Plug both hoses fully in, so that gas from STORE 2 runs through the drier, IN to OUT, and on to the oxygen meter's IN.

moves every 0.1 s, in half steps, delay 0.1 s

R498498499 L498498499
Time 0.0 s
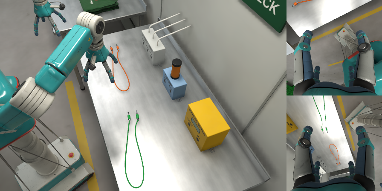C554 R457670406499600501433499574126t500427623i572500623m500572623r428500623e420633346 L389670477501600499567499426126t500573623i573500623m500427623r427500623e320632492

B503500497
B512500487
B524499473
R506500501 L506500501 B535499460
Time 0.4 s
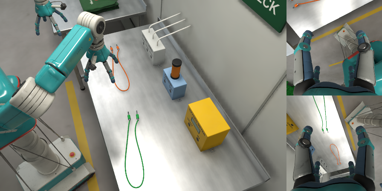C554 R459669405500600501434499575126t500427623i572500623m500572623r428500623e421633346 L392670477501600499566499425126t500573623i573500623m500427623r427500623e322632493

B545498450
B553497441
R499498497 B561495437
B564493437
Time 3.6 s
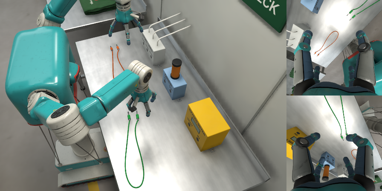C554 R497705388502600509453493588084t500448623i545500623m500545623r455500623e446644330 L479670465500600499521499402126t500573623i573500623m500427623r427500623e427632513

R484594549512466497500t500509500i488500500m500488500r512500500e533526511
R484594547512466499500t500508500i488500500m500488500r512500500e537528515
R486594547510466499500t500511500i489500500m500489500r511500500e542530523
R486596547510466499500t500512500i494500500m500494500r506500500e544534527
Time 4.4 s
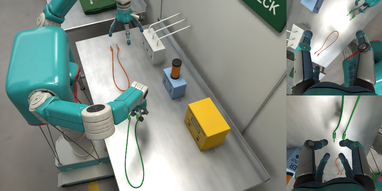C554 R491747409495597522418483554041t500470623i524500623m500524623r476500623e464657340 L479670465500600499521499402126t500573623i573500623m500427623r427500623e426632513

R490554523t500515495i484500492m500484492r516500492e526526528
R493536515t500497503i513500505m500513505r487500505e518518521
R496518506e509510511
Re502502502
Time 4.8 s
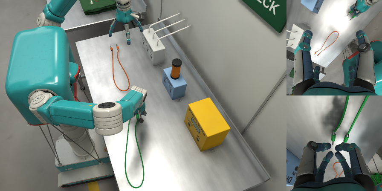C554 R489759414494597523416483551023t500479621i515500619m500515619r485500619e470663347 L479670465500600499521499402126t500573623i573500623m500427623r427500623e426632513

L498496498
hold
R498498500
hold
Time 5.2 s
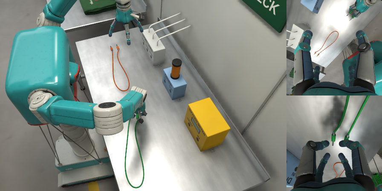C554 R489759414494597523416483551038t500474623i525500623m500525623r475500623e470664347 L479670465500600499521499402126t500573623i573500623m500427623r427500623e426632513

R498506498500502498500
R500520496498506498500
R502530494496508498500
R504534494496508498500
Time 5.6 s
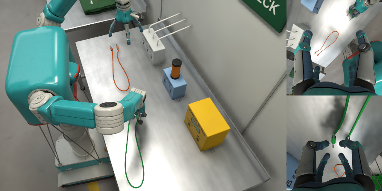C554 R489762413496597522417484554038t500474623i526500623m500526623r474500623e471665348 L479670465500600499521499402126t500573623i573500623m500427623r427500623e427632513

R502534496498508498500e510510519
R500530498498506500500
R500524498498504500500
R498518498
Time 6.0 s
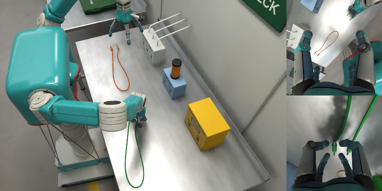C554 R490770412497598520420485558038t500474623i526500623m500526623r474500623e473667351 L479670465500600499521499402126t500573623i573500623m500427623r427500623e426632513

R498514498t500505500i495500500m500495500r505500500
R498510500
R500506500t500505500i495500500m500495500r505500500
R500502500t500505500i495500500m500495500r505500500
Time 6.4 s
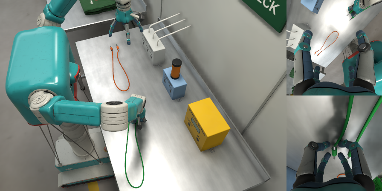C554 R490773412497598520420486559031t500478623i522500623m500522623r478500623e474670353 L479670465500600499521499402126t500573623i573500623m500427623r427500623e426632513

R498502500t500505500i495500500m500495500r505500500
R498502500t500505500i495500500m500495500r505500500
Rt500505500i495500500m500495500r505500500
Rt500505500i495500500m500499500r503500500
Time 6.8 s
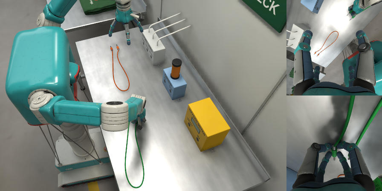C554 R490774412497598520420486559019t500485623i516500623m500517624r483500624e474670353 L479670465500600499521499402126t500573623i573500623m500427623r427500623e426632513

Rt500505500i495500500r500500499
Rt500499500i495500500m500500499r500500499
Rt500502498i497500498m500495498r505500498
R498502500t500506497i492500496m500489496r510500497
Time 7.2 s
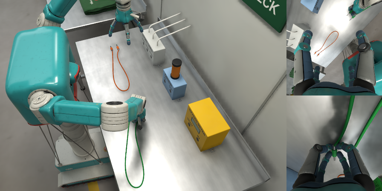C554 R490773412497598520420486559019t500486624i514500624m500518624r483500623e474670353 L479670465500600499521499402126t500573623i573500623m500427623r427500623e426632513

R498502500t500510496i488500493m500485494r515500494
Rt500510496i487500494m500486494
hold
R500490496
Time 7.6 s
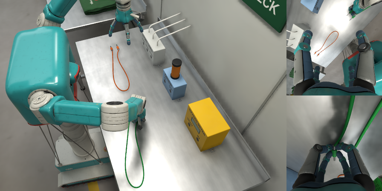C554 R490774412497598520420486559015t500488623i513500623m500516623r485500623e474670353 L479670465500600499521499402126t500573623i573500623m500427623r427500623e426632513

R504468494i488500493
R515450481502506498500t500507496i490500494m500488494r512500494
R531444462502520500500t500506497i491500496m500490496r510500496e475470458
R544450444500536500500
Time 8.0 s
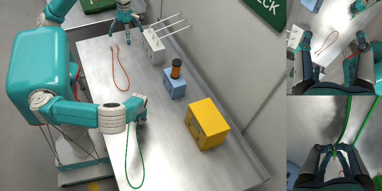C554 R494765408499598521424485564015t500487623i513500623m500516623r485500623e471666347 L479670465500600499521499402126t500573623i573500623m500427623r427500623e426632513

R551462438500552500500
R553476436500560500500m500490495r510500495e479502458
R555484438500564500500e481506461
R554490440502564500500
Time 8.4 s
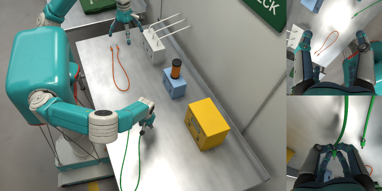C554 R504760396506598520452485586015t500487623i513500623m500516624r485500623e467664340 L479670465500600499521499402126t500573623i573500623m500427623r427500623e426632513

R556494442500564500500e490512477
R558498441500564500500
R562500443500564498500
R568504443500562498500
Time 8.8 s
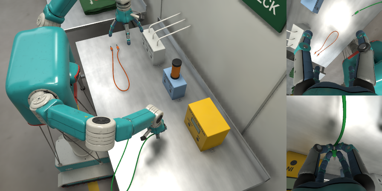C554 R517760383515598516498485599015t500487623i513500623m500516623r485500623e465667335 L479670465500600499521499402126t500573623i573500623m500427623r427500623e426632513

R574508444500560500500
R576512450500550500500
R577514462500532498500e526534528
R566514477500516500500e529540532
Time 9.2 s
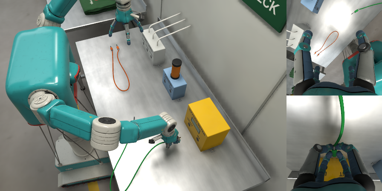C554 R534762371520598508537485592015t500487623i513500623m500516623r485500623e468671337 L479670465500600499521499402126t500573623i573500623m500427623r427500623e426632513

R550512492e522536528
R530508500e516526521
Re507510510
hold
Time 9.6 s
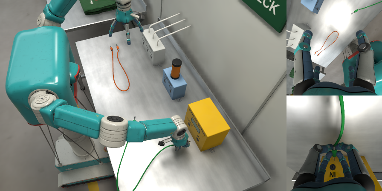C554 R544765370520598507541485590015t500487623i513500623m500516623r485500623e473679343 L479670465500600499521499402126t500573623i573500623m500427623r427500623e426632513

R498496500
R500496500502500498500
hold
R498496500500500500500
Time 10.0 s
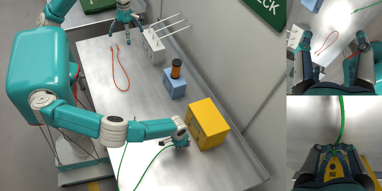C554 R544765370521598508541484590015t500487623i513500623m500516623r485500623e473679343 L479670465500600499521499402126t500573623i573500623m500427623r427500623e426632513

R500496500
R504496500
R508496501
R508494501
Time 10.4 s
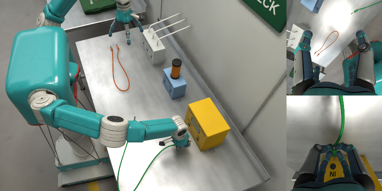C554 R545765370520598508541484590015t500487623i513500623m500516623r485500623e473679343 L479670465500600499521499402126t500573623i573500623m500427623r427500623e426632513

R508492501
R508494499500500498500
R508496499
R508494501
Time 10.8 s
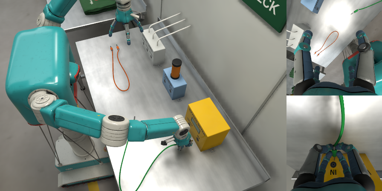C554 R547764370521597508540484590015t500487623i513500623m500516623r485500623e474680345 L479670465500600499521499402126t500573623i573500623m500427623r427500623e426632513

R508494501
R508494501
R508494501502502498500
R508494501
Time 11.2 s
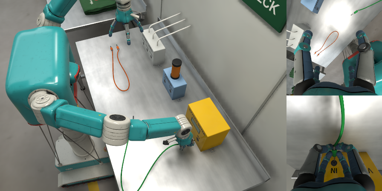C554 R549764370521597508540484590015t500487623i513500623m500516623r485500623e475682346 L479670465500600499521499402126t500573623i573500623m500427623r427500623e426632513

R508494501
R508496503
R510498503
R508498503
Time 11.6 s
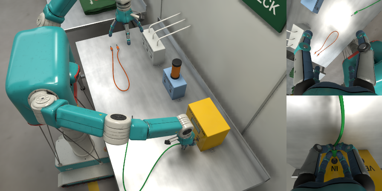C554 R552764371522597508541483590015t500487623i513500623m500516623r485500623e475683347 L479670465500600499521499402126t500573623i573500623m500427623r427500623e426632513

R508496501
R508496503
R508496505
R508498503
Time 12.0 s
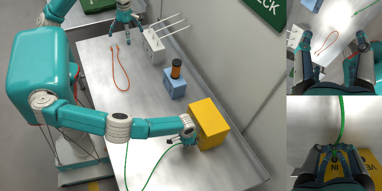C554 R554763371522597508541483590015t500487623i513500623m500516623r485500623e476685350 L479670465500600499521499402126t500573623i573500623m500427623r427500623e426632513

R506498504
R504496502
R502496502
Rt500508496i489500494m500488494r512500494
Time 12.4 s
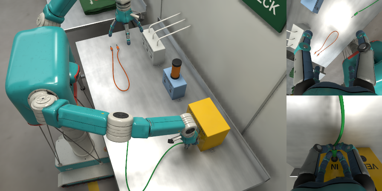C554 R555764372522597508541483590015t500487623i513500623m500516623r485500623e477687352 L479670465500600499521499402126t500573623i573500623m500427623r427500623e426632513

Rt500509496i488500494m500487494r513500494
Rt500509495i487500493m500486493r514500493
R504496502t500516490i477500485m500476485r524500485
R510496505t500527480i464500469m500463469r537500469
R515496507t500533471i458500454m500456454r543500454
R519496511
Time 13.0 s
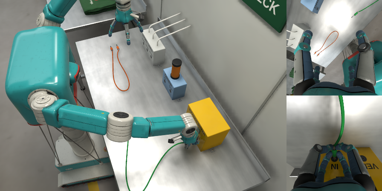C554 R555764372522597508541484590014t500489622i512500623m500516623r485500623e478687353 L479670465500600499521499402126t500573623i573500623m500427623r427500623e426632513

R517496509500500500500t500531472i459500456r543500454
R519494511
R523494514502500496500
R525494514505500490500
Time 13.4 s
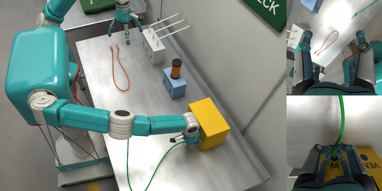C554 R557764373520598507541485590012t500490622i511500622m500515623r486500623e479691357 L478670465501600499521499402126t500573623i573500623m500427623r427500623e426632513

R525496514507500485500
R525496514508500479500
R527494516508500479500e497486490
R525494516505500486500e500490502
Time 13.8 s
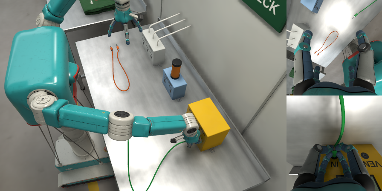C554 R559764373527596510540480589012t500490621i511500622m500515623r486500623e478690355 L478670465501600499521499402126t500573623i573500623m500427623r427500623e426632513

R525494516
hold
hold
R515496509
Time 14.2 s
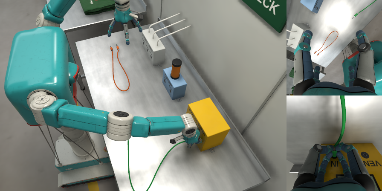C554 R559764373529595510539478589012t500490621i511500621m500515623r486500623e478689354 L478670465501600499521499402126t500573623i573500623m500427623r427500623e426632513

R504496504
R498498500
R494498498
hold
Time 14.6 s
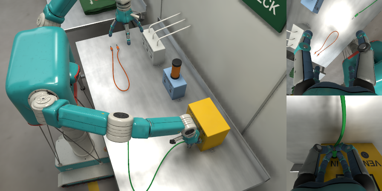C554 R559764373531595511539477589012t500490621i511500621m500515624r486500623e477686351 L479670465500600499521499402126t500573623i573500623m500427623r427500623e426632513

hold
hold
R496498498t500530474i460500458r543500454
R498496498t500521484i469500473m500464469r535500469
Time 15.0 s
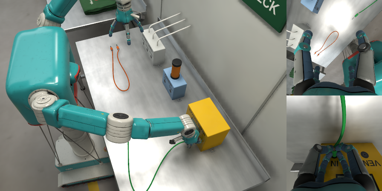C554 R559764373531594512539476589012t500490621i511500621m500515624r486500623e477686350 L479670465500600499521499402126t500573623i573500623m500427623r427500623e426632513

Rt500501497i492500494m500487491r512500491
R496494498t500486502i512500501m500508499r491500499
R486482497500500498500t500484503i516500502m500511500r488500500
R472468496t500483503i517500502m500513500r487500500
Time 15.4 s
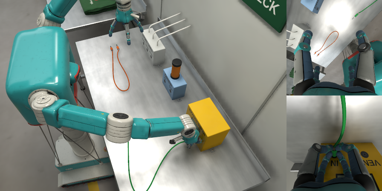C554 R559764373532594512539476589016t500487620i512500621m500516623r484500622e477686350 L479670465500600499521499402126t500573623i573500623m500427623r427500623e426632513

R452454502500498500500t500492501i513500502m500508501r492500501
R433452511500492500500t500499500i504500501m500503500r497500500
R417456522498478502500i499500500e463434457
R412462527498464504500m500499500r501500500e463448459
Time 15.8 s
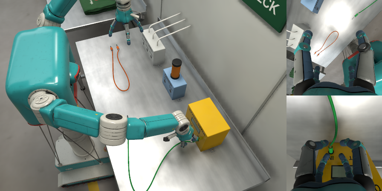C554 R549756374531594513536476590041t500472623i528500623m500527623r473500623e472675342 L479670465500600499521499402126t500573623i573500623m500427623r427500623e426632513

R412470531498452504500i498500500e465464461
R416478530496446504500
R422484532496444504500
R424488534496444504500
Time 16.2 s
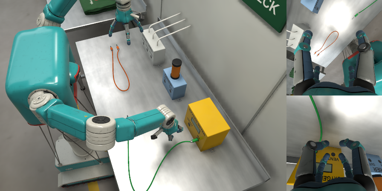C554 R530750381524595520506478597039t500474623i526500623m500526623r474500623e464666334 L479670465500600499521499402126t500573623i573500623m500427623r427500623e426632513

R426492532496444504500
R428492532494442504500
R428496532494442504500e496494498
R428500534496442502500e498492502
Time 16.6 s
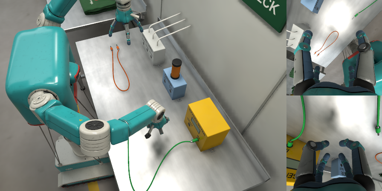C554 R514748388511596524465481592039t500474623i526500623m500526623r474500623e461665330 L479670465500600499521499402126t500573623i573500623m500427623r427500623e426632513

R429502536496442502500
R427504536494444500500
R425508538494446500500
R425512538496448500500
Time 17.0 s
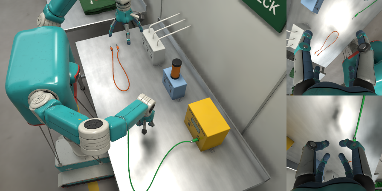C554 R496749397499597522426484566039t500474623i526500623m500526623r474500623e462664332 L479670465500600499521499402126t500573623i573500623m500427623r427500623e426632513

R427522536496460500500e514498521
R434526531498474498500e516500527
R452526524500486500500e513502519
R469522514500496500500
